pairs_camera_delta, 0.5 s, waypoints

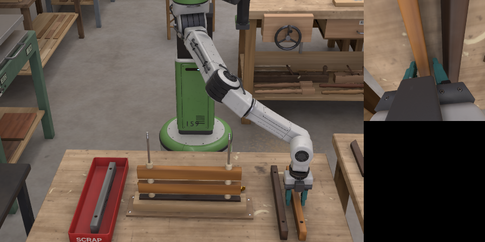R 409 289 1809, 2 85 53, -100 -1 6, 43. Base. Camera 1967, -2 -85 -53

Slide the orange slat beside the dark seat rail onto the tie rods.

position x=+0 y=+2 z=+2 rotation rx=-0.2 ry=+0.0 rz=+0.0 grip=-40 | base forward=+0 left=+0 turn_left=+0.0
